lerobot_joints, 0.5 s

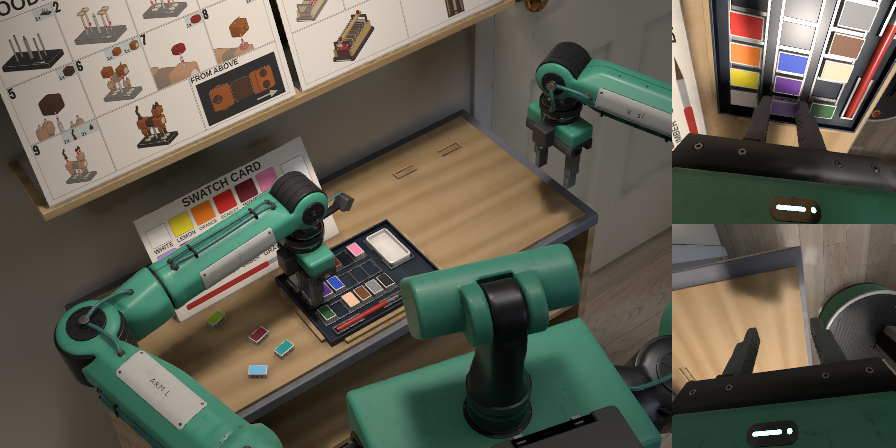R joints 112 57 -101 97 -77 96 -66, 587 -360 120, -1 0 -100, -97 -26 1, 60. L joints 91 32 -85 104 92 -96 -3, 556 101 38, 0 1 -100, -97 -25 0, 29. Torso joints 441. Base. Camera -605 333 1331, 70 -17 -70, -32 -95 -8
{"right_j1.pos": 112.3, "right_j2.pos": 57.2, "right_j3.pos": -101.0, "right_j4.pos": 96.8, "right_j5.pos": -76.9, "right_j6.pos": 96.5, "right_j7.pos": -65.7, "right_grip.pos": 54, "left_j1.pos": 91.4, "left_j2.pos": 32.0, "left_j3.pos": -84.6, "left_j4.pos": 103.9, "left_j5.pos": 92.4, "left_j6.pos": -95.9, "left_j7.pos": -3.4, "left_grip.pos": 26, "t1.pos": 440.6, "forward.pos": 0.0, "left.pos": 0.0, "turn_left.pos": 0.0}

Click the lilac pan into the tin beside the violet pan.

{"right_j1.pos": 112.3, "right_j2.pos": 57.2, "right_j3.pos": -101.0, "right_j4.pos": 96.7, "right_j5.pos": -76.9, "right_j6.pos": 96.5, "right_j7.pos": -65.7, "right_grip.pos": 54, "left_j1.pos": 91.0, "left_j2.pos": 32.0, "left_j3.pos": -84.8, "left_j4.pos": 104.0, "left_j5.pos": 91.9, "left_j6.pos": -95.5, "left_j7.pos": -3.4, "left_grip.pos": 16, "t1.pos": 440.5, "forward.pos": 0.0, "left.pos": -0.2, "turn_left.pos": 0.0}
